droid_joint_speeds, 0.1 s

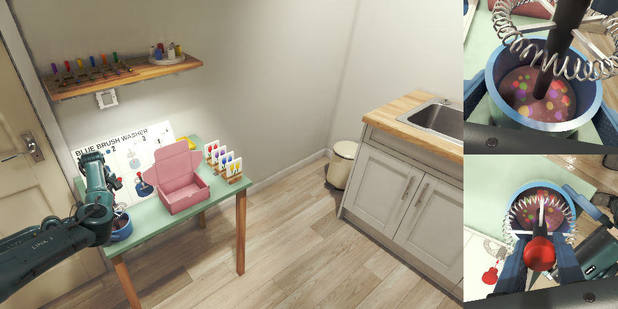R joints 71 -5 -81 59 -111 89 129, 496 74 142, 0 0 -100, -92 -39 0, 28. L joints -6 4 -14 97 -149 31 -32, 488 76 36, 77 -45 -45, -50 -86 0, 108. Torso joints 483. Base. Camera 169 -735 900, 65 49 -58, 59 -81 -1

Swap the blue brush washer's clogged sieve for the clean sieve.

[0.10, 0.00, -0.17, -0.03, 0.18, -0.09, -1.98, 0.83, 0.00, 0.00, 0.00, 0.00, 0.01, 0.00, 0.00, 0.11, 0.000, 0.000, 0.000, 0.00]
